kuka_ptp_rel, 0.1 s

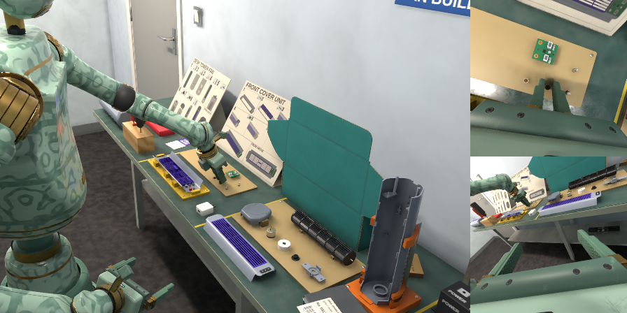R joints -33 33 2 102 -62 47 -116, 295 -255 74, 66 71 -25, 68 -71 -20, 110. L joints 52 29 -68 68 54 -75 -92, 581 255 32, 38 15 -91, 37 -93 0, 16. Torso joints 373. Base. Camera 279 -1115 814, 22 87 -44, 97 -24 2

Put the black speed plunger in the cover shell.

L: PTP_REL {A1 0.04, A2 -0.17, A3 0.00, A4 -0.34, A5 0.05, A6 0.16, A7 -0.20}
L: GRIP(0.3)
